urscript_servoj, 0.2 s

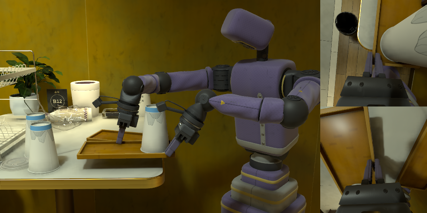R joints 96 42 -79 71 70 -91 -108, 507 -253 58, 18 -18 -97, -69 -72 0, 6. L joints 92 17 -81 89 64 -65 29, 479 -63 58, 41 -39 -82, -69 -72 0, 6. Torso joints 195. Camera 1142 550 378, -70 -68 -21, -70 71 0
servoj([1.6835, 0.7312, -1.3827, 1.2451, 1.2146, -1.5951, -1.8891]) # right
rq_move(231) # right
servoj([1.5976, 0.2961, -1.4133, 1.5482, 1.1129, -1.1310, 0.5126]) # left
rq_move(232) # left
set_torso([0.195])

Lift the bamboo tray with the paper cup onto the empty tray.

servoj([1.6837, 0.7306, -1.3822, 1.2443, 1.2136, -1.5941, -1.8862]) # right
rq_move(255) # right
servoj([1.5973, 0.2932, -1.4123, 1.5425, 1.1164, -1.1278, 0.5040]) # left
rq_move(254) # left
